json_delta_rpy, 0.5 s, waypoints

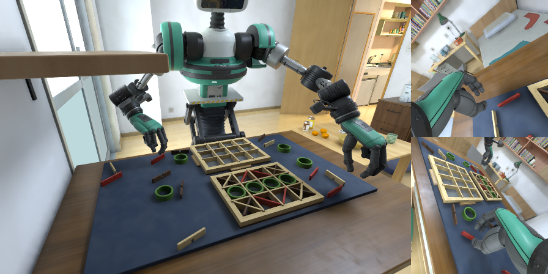R 351 -301 58, 8 9 -99, 69 72 12, 20, tips 15 29 125, 24 64 125, 7 64 126, -10 40 66, -22 40 59. L 658 223 83, 8 2 -100, -95 -30 -8, 19, tips 15 -30 124, 23 -63 125, 6 -64 125, -10 -40 66, -21 -39 59. Base. Camera 1014 -281 384, -89 21 -40, 23 97 -1

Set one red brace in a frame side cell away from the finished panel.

{"right": {"position": {"x": 1.0, "y": 0.8, "z": -24.1}, "rotation": {"roll": 0.0, "pitch": 0.1, "yaw": 0.3}, "grip": 0.16, "thumb": {"thumb_x": 0.0, "thumb_y": 4.0, "thumb_z": 0.0}, "index": {"index_x": 0.0, "index_y": -3.0, "index_z": 0.0}, "middle": {"middle_x": 0.0, "middle_y": -4.0, "middle_z": 0.0}, "ring": {"ring_x": -0.1, "ring_y": 0.0, "ring_z": -0.1}, "little": {"little_x": 0.0, "little_y": 0.0, "little_z": -0.2}}, "left": {"position": {"x": 0.0, "y": 0.0, "z": -0.4}, "thumb": {"thumb_x": 0.1, "thumb_y": 0.0, "thumb_z": 0.0}, "index": {"index_x": 0.5, "index_y": -0.6, "index_z": -0.2}, "middle": {"middle_x": 0.0, "middle_y": -0.7, "middle_z": 0.0}, "ring": {"ring_x": -0.1, "ring_y": -0.2, "ring_z": -0.2}, "little": {"little_x": 0.3, "little_y": 0.0, "little_z": -0.1}}}
